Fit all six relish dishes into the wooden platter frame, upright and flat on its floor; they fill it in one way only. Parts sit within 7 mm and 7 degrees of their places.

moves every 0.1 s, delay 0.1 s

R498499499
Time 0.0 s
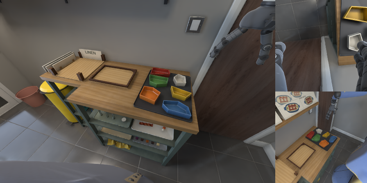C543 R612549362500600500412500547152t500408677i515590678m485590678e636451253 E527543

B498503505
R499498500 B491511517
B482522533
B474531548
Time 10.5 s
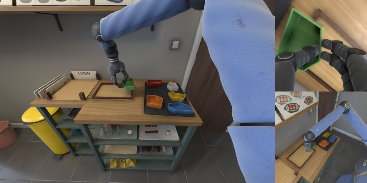C534 R469592412517598510416519449000t500489676i515510677m485509677e549473356 E489534

R493508499
R498502499
R499498498501500500500
hold
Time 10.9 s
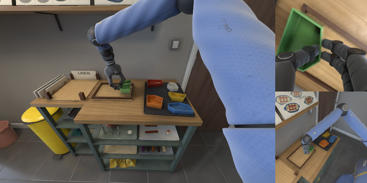C534 R464596412516598508411518457000t500489676i515510677m485509677e544476357 E489534

hold
R500505500
R501511501500501500500
R501515501
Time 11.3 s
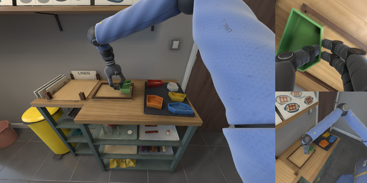C534 R464597412516598508411518458000t500489676i515509677m485509677e544476358 E489534

R500515500
R499514499
R499513498
R500511497
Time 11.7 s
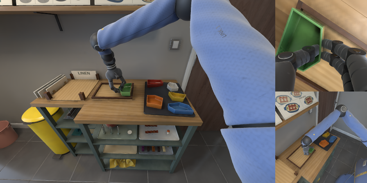C534 R465604413516598508411518458000t500489676i515510677m485509677e544480361 E489534

R501508497
hold
hold
hold
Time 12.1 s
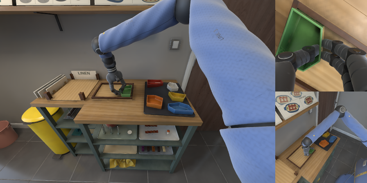C534 R465608412516598508411518458000t500489676i515509677m485509677e544483362 E489534

Rt500518492i500486494m500486494
Rt500506497i500495498m500495498
R500498499500500500500t500499500i500501500m500501500
Rt500498500i500502500m500502500
R500498499t500497500i500503500m500503500
R499496499t500497500i500504500m500504500
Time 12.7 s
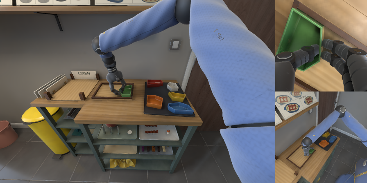C534 R465607412516598508411518458003t500486676i515511678m485511678e545483362 E489534

R499489499t500490500i500511500m500511500
R500482499500499500500t500492500i500509500e498491494
R505473501500496500500m500507500e503485490
R512468504500492500500t500498500e510483489
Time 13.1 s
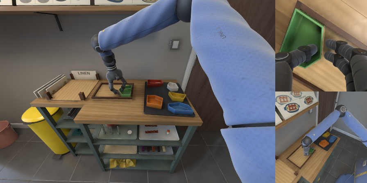C534 R465604412516598508411518458019t500478676i515520678m485520678e545480360 E489534

R526473510500486500500e524484491
R539483515500482500500e534488493
R546492519500479500500e540493495
R547496519499478500500e540496495
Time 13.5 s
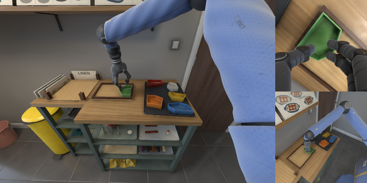C534 R476593417514598510420518442024t500476676i515522678m485523678e555473356 E489534

R546497519500477500500e540497494
R546498518500476500500e545506498
R547498518500476500500e549513501
R547499519500476500500e548514500
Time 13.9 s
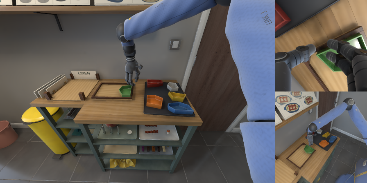C534 R496593425510599514444517419024t500476676i515522678m485523678e573471353 E489534

R547499519500476500500e548519501
R546498519500476499500e545518498
R547499519500477499500e543520498
R545499518500479500500e541521498
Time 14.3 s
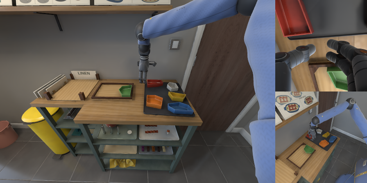C534 R516593433504599515476516404024t500476677i515522678m485523678e594477352 E489534

R541503516500482500500e534518498
R534507514501485499500
R522510509501489499500e518517502
R512510504501493500500e515523506
